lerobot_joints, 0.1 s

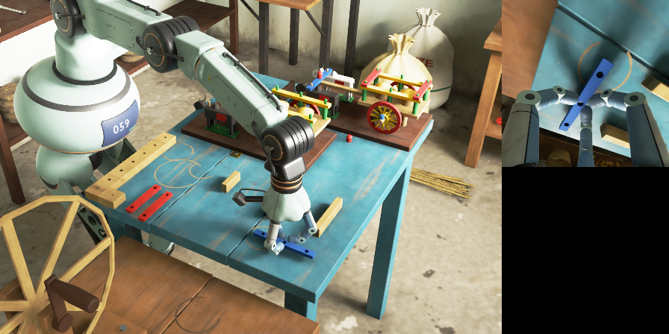R joints 17 70 29 3 71 -106, 649 -211 10, 1 0 -100, 3 100 0, 14, tips 0 -20 132, 10 7 131, -11 8 131. Torso joints 224. Base. Camera 1051 -1023 849, -41 70 -58, 86 51 -1
{"j1.pos": 17.2, "j2.pos": 70.2, "j3.pos": 29.0, "j4.pos": 3.0, "j5.pos": 71.0, "j6.pos": -106.4, "grip.pos": 10, "thumb_x.pos": 0.0, "thumb_y.pos": -19.6, "thumb_z.pos": 132.0, "index_x.pos": 9.9, "index_y.pos": 7.3, "index_z.pos": 131.1, "middle_x.pos": -10.6, "middle_y.pos": 7.8, "middle_z.pos": 131.1, "t1.pos": 223.6, "forward.pos": 0.0, "left.pos": 0.0, "turn_left.pos": 0.0}

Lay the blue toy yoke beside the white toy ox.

{"j1.pos": 16.3, "j2.pos": 58.9, "j3.pos": 47.3, "j4.pos": 3.0, "j5.pos": 64.0, "j6.pos": -101.0, "grip.pos": 0, "thumb_x.pos": 0.0, "thumb_y.pos": -15.5, "thumb_z.pos": 129.3, "index_x.pos": 7.7, "index_y.pos": 3.1, "index_z.pos": 128.8, "middle_x.pos": -9.7, "middle_y.pos": 4.9, "middle_z.pos": 130.1, "t1.pos": 223.7, "forward.pos": 0.0, "left.pos": 0.0, "turn_left.pos": 0.0}
